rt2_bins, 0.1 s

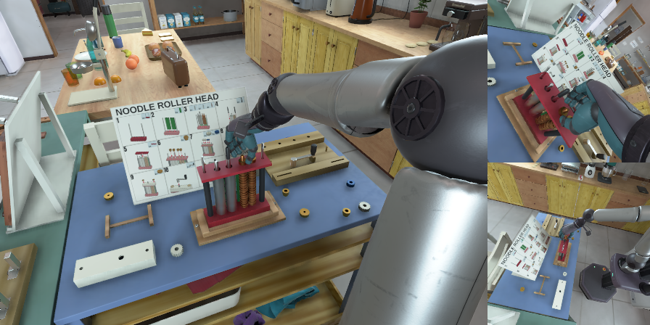R 591 -59 218, 8 -3 -100, 89 45 6, 29, tips 15 26 124, 21 70 125, 4 70 125, -13 69 122, -28 70 109. Base. Camera 42 121 645, 75 -25 -61, -34 -94 -3

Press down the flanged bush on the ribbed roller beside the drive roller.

0 127 127 146 128 128 128 157 128 131 129 128 128 128 128 128 128 128 128 128 128 128 128 128 128 128
